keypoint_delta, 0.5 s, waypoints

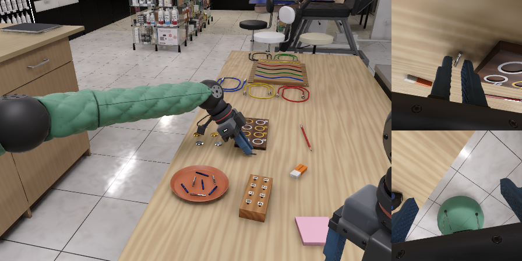R 198 340 223, 0 100 0, 58 0 -81, 110. L 152 528 844, 58 80 -15, 25 0 97, 14. Camera 547, -1 48 88, 100 2 0

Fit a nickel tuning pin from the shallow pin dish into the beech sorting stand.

R500501500501499500501499500 L501504501499501500500501500
